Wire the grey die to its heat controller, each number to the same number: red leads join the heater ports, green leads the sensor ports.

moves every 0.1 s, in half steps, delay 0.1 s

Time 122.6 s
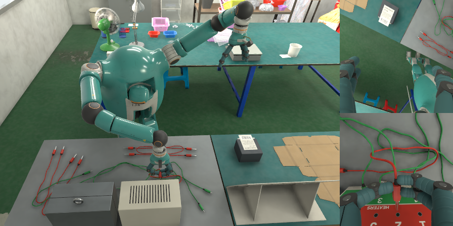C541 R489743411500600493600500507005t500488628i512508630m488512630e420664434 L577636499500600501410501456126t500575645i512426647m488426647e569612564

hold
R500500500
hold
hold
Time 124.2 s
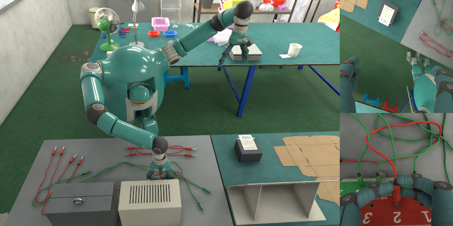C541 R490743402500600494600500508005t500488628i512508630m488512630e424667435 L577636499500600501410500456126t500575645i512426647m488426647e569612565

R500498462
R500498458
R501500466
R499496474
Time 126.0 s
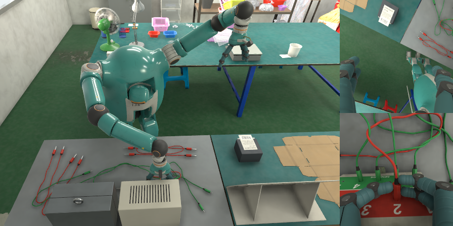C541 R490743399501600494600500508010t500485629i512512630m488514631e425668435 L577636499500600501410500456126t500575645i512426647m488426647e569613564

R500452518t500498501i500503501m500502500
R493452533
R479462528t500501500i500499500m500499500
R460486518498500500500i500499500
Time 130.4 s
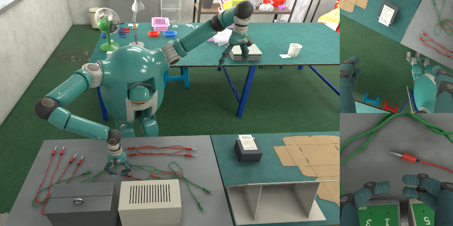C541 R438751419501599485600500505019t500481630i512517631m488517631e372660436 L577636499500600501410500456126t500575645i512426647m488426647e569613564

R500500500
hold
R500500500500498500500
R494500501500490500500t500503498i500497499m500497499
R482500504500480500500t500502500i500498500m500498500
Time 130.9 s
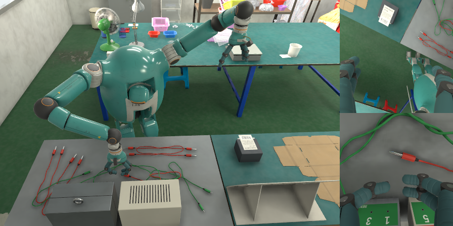C541 R438751419501599485600500505019t500481630i512517631m488517631e372659436 L577636499500600501410500456126t500575645i512426647m488426647e569613564

R461498510500452500500t500504498i500496499m500496499
R441496516502426500500t500499500i500500501m500500501
R429496519502412502500t500499500i500501500m500501500
R428496521500406502500t500499501
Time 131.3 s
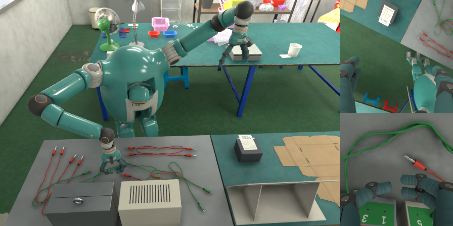C541 R430750421506599487592500539013t500484628i512515630m488514630e363657440 L578636499500600501410500456126t500575645i512426647m488426647e569613564

R430496521500406502500
R429496519500408502500e448474545
R429496519500408502500
R431496519500408502500
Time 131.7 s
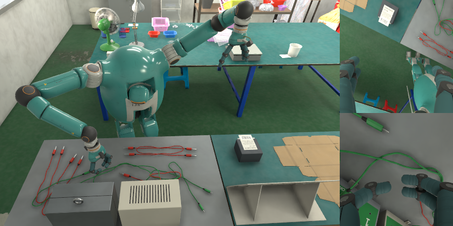C541 R415749426512599494546500589016t500483629i512516630m488516630e348652450 L577636499500600501410500456126t500575645i512426647m488426647e569613564

R431498519500408502500
R433496518500410502500
R441496518500418502500
R461498512500444502500
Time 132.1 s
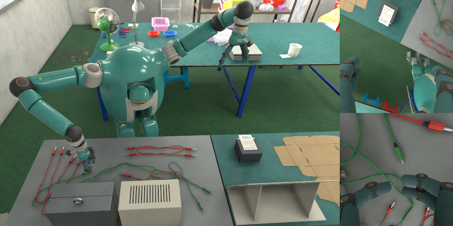C541 R400748430512599502481500598016t500483629i512516630m488516630e339649460 L577636499500600501410500456126t500575645i512426647m488426647e569612565

R478498504500470502500
hold
R498500500500496500500
hold
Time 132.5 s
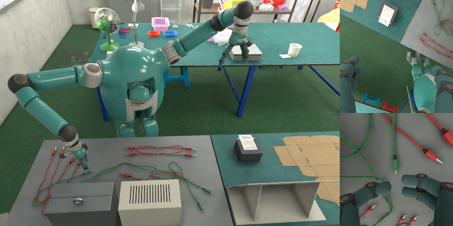C541 R394748432510599506454500589016t500483629i512516630m488516630e337648463 L577636499500600501410500456126t500575645i512426647m488426647e569612565

hold
R498508498
R496520496
R489540493
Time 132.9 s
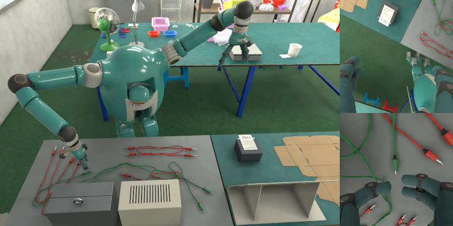C541 R394748432511599506454500589016t500483629i512516630m488516630e337648462 L577636499500600501410500456126t500575645i512426647m488426647e569612565

R483556490
R483558490498500500500
R487552491
R494542497e512514483
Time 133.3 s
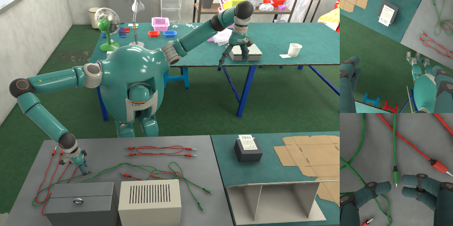C541 R391759430511599506454500589016t500483629i512516630m488516630e339652459 L577636499500600501410500456126t500575645i512426647m488426647e569612565

R498532498e514510483
R502520498
R500512500
Ri500500501
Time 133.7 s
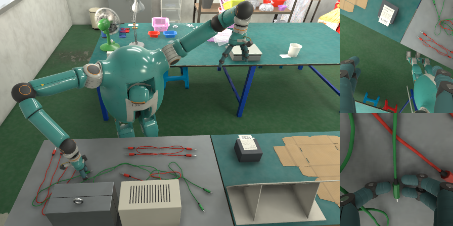C541 R390766429510599506454500589016t500483629i512516630m488516630e342655456 L577636499500600501410500456126t500575645i512426647m488426647e569613564

hold
Ri500500502
hold
Rt500504500i500498502m500496500
Rt500505500i500497501m500495500
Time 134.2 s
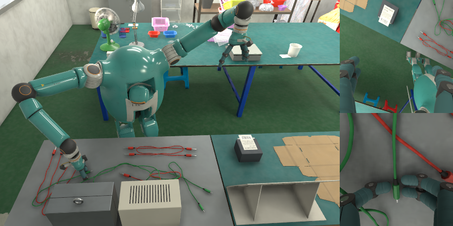C541 R390767430510599505454500589015t500483629i512515629m488516630e342655456 L578636499500600501410500456126t500575645i512426647m488426647e569613564

Ri500497501
Rt500503500i500497501m500495500
Rt500498500i500497501m500501500
Ri500497501m500501500
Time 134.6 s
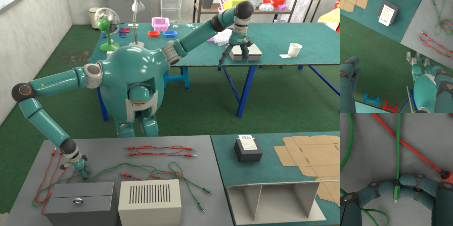C541 R390767430510599505454500589007t500488629i512513629m488512631e342655456 L577636499500600501410500456126t500575645i512426647m488426647e569613564

Ri500497501
Ri500497501
Ri500497502
Ri500499502
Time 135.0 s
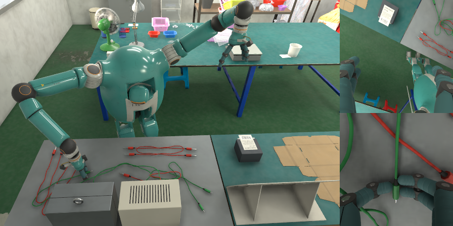C541 R390767430510599505454500589009t500485629i512510629m488513631e342655456 L577636499500600501410500456126t500575645i512426647m488426647e569613564

Rt500510495i500495498m500492496
Rt500519488i500488493m500485491
Rt500524481i500481487m500479486
R500496498
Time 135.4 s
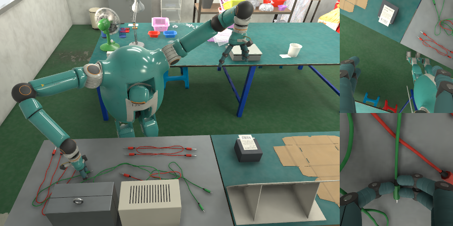C541 R390767429510599505454500589004t500489628i512509629m488511630e342655456 L577636499500600501410500456126t500575645i512426647m488426647e569613564

R500484500t500522482
R500466500t500521483i500483489m500480488
R500454502t500519486i500485491m500482490
R500460502t500517488i500486493m500484491
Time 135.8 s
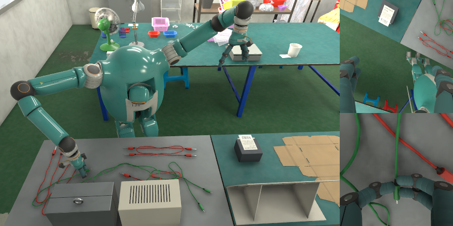C541 R390762429510599505454500589003t500490628i512508629m488511630e340653457 L577636499500600501410500456126t500575645i512426647m488426647e569613564

R500476500
R500490500
R500496500
hold
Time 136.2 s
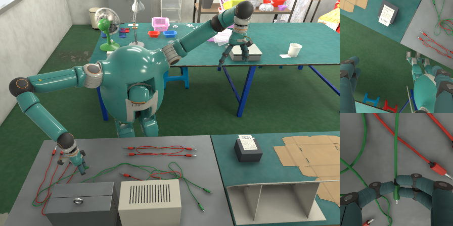C541 R390757429510599505454500589003t500489629i512508630m488510630e339651460 L577636499500600501410500456126t500575645i512426647m488426647e569613564

hold
R500482500
R502464500500502500500
R510456497500510500500
R524462494500522500500
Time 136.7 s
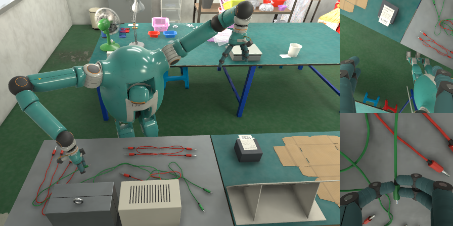C541 R390754429511599505454500589003t500489629i512508630m488510630e337649462 L577636499500600501410500456126t500575645i512426647m488426647e569613564

R557478482500548500500
R586494472502574502500
R601500466502586502500t500519486i500485491m500483490e564514432
R603500468500590502500t500522483i500482489m500480488
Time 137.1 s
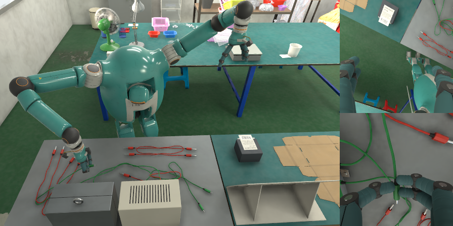C541 R399748427511599502479500598003t500489629i512508630m488510630e342650457 L577636499500600501410500456126t500575645i512426647m488426647e569613564

R605498468500594502500t500524481i500480487m500478486
R605500468502596500500t500524479i500480486m500478485
R611498465502598500500
R615498465502600502500m500477485
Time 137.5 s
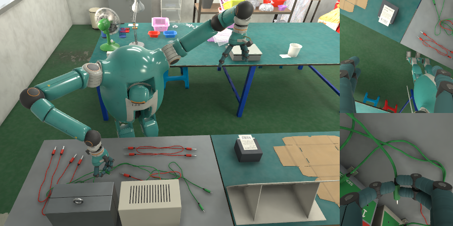C541 R424748418508600495554500584002t500490629i512508630m488510631e359654443 L577636499500600501410501456126t500575645i512426647m488426647e569612564

R613500465502600500500e614516455
R605504466500592500500
R582518470500572500500
R548540473500544500500
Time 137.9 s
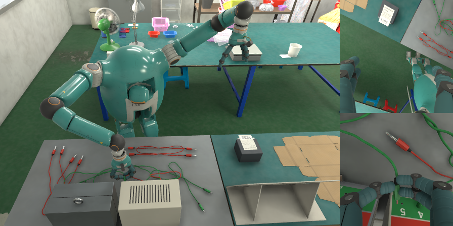C541 R446748411503600493594500535002t500490629i512508630m488510631e383658433 L577636499500600501410501456126t500575645i512426647m488426647e569613564

R520548478500520498500
R505536487500506498500t500523482i500481488m500479487
R501520494t500520485i500484490m500482489
R500508498t500519485m500483489
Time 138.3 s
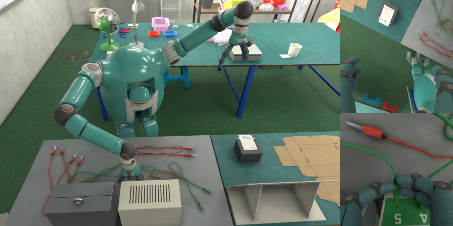C541 R455757405501600493600500507002t500489630i512508630m488510631e392665431 L577636499500600501410501456126t500575645i512426647m488426647e569613564

Ri500484490
hold
hold
R501500494
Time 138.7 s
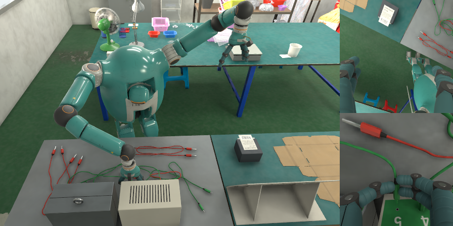C541 R455758405501600493600500507002t500489630i512508630m488510631e392665431 L577636499500600501410500456126t500575645i512426647m488426647e569613564

R503500488
R502500484500502500500
R500498480
R500496482
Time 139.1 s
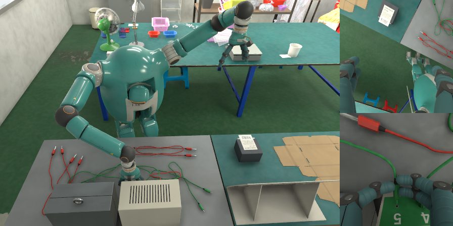C541 R455758402501600492600500506002t500489630i512508630m488510631e393666431 L577636499500600501410500456126t500575645i512426647m488426647e569613564

R501496486
R501498488
R501496486t500522483i500482489m500481488
R502496478t500524481i500480487m500479486
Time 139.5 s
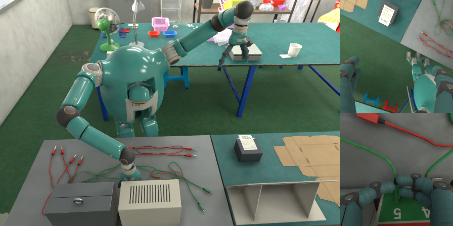C541 R455757400501600493600500507002t500489630i512508630m488510631e394667431 L577636499500600501410500456126t500575645i512426647m488426647e569613564

R501496472t500526478i500479485m500477484
R501496468
R501496466t500526477
Rm500477483
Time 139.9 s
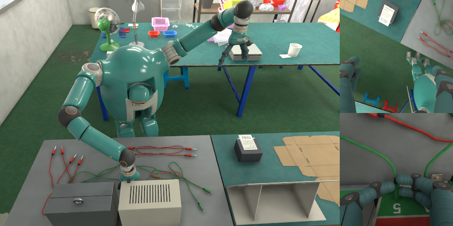C541 R456757398500600494600500507002t500489630i512508631m488510632e395667431 L577636500500600500410500456126t500575645i512426647m488426647e569613564

R501496474
R500496480e504490500
R501496488
R500498496
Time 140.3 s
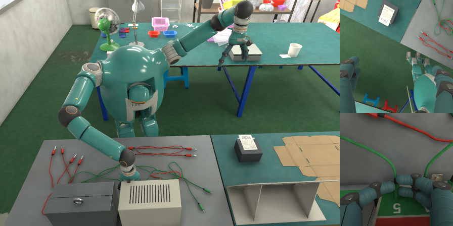C541 R456757398500600494600500507002t500489630i512508631m488510632e396667431 L577636500500600500410500456126t500575645i512426647m488426647e569613564

R500498502
R500498502
hold
Rt500525478i500479486m500477484
hold
Rt500526477i500479485m500477483
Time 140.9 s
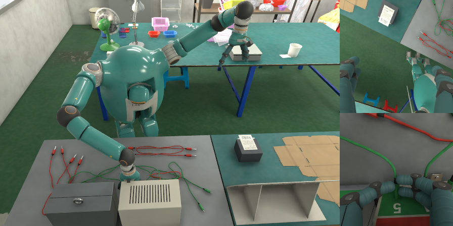C541 R456757398501600493600500506002t500489631i512508631m488510632e395666431 L577636499500600501410500456126t500575645i512426647m488426647e569613564

Rt500520484i500485490m500483488
Rt500506494i500497496m500495495
R500498500t500495499i500507499m500505498
R500494498t500493500i500508500m500506499
R500482498t500493500i500509501m500506500
R500470502t500496500i500504501
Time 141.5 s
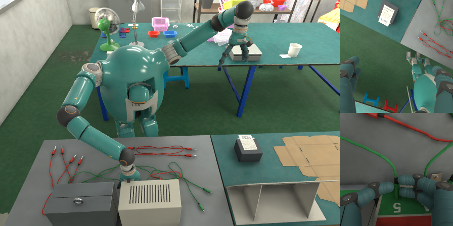C541 R456756398501600493600500506009t500486630i512512630m488513630e395666431 L577636499500600501410500456126t500575645i512426647m488426647e569613564

R500456516t500499500m500501500
R497446532t500501500
R496438541
R496436547
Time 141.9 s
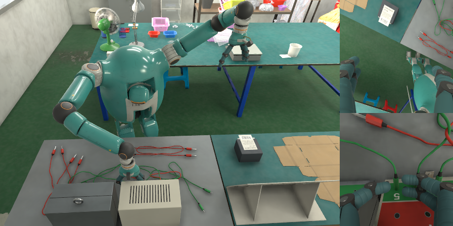C541 R456747401501600492600500506017t500482630i512516631m488516631e391660431 L577636499500600501410500456126t500575645i512426647m488426647e569613564

R497422557e477446510
R496414561
R496430547
R499460528
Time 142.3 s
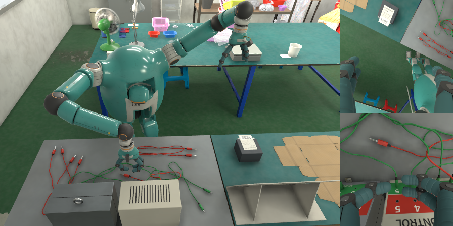C541 R455733411501600492600499506016t500483630i512516631m488516631e385649433 L577636499500600501410500456126t500575645i512426647m488426647e569612565

R499484510
hold
hold
hold
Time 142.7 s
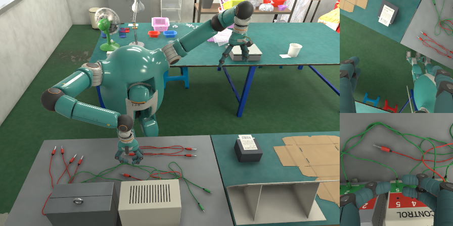C541 R455725416501600492600500506016t500483630i512516631m488516631e384647434 L577636499500600501410500456126t500575645i512426647m488426647e569612564

hold
hold
R500500500 B502502502
B506507506
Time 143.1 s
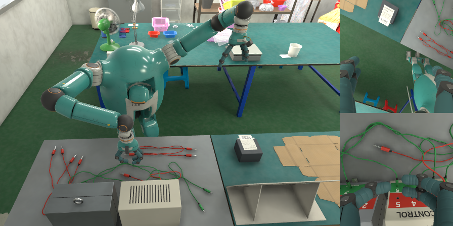C541 R455725416501600492600500506016t500483630i512516631m488516631e384647434 L577636499500600501410500456126t500575645i512426647m488426647e569612564

B513514513
R506500499 B520521519
B525527525
B528532528
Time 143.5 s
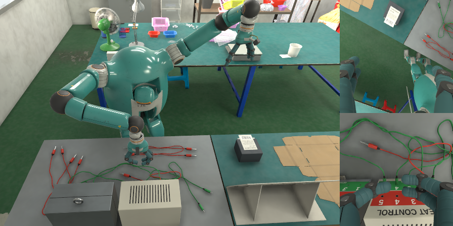C541 R469725414501600492599499511016t500483630i512516631m488516631e395647430 L588636502500600501412501452126t500575645i512426647m488426647e575612567

B529534530
B529533530
B528531529
B525527525
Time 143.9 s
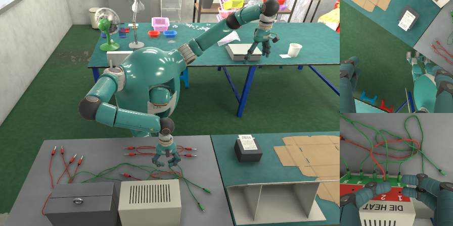C541 R497725412502600493598500519016t500483630i512516631m488516631e424647421 L608636509500600501417500445126t500575645i512426647m488426647e591612573

B520522520
B514516514
B507508508
hold
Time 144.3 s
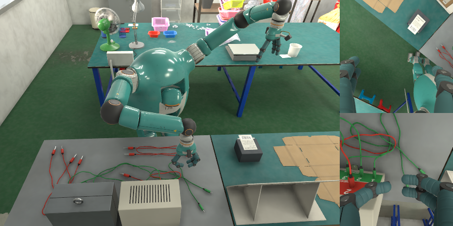C541 R520725412502600493597500525016t500483630i512516631m488516631e446647416 L625637516500600501420500439126t500575645i512426647m488426647e602613579

hold
hold
hold
hold
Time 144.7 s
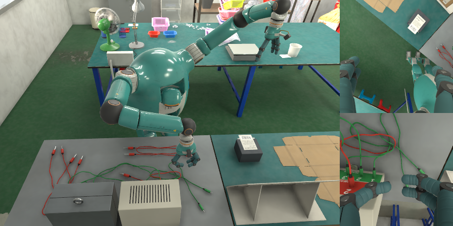C541 R519725412502600493597500525016t500483630i512516631m488516631e446647416 L623636516500600501420501439126t500575645i512426647m488426647e603612579

hold
hold
hold
hold
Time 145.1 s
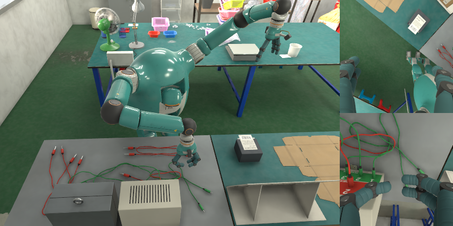C541 R519725412502600493597500525016t500483630i512516631m488516631e447647416 L624636516500600501420500439126t500575645i512426647m488426647e603612579

hold
E498495
E492484
E487475
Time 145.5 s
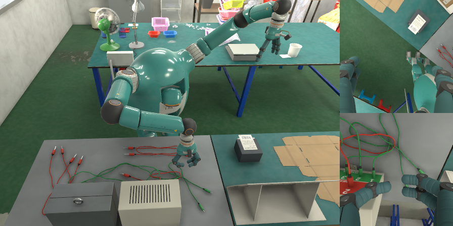C541 R519725412502600493597500525016t500483630i512516631m488516631e447647416 L624636516500600501420500439126t500575645i512426647m488426647e603612579

E489478
hold
hold
hold
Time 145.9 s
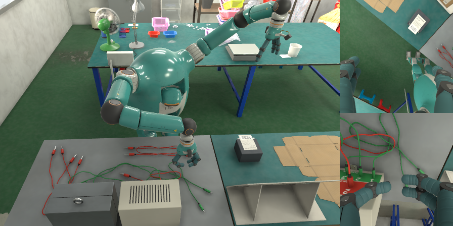C541 R519725412502600493597500525016t500483630i512516631m488516631e447647416 L624636516500600501420500439126t500575645i512426647m488426647e603612579

hold
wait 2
R508504498500494500500
R522510495500484500500
R551522486498464500500
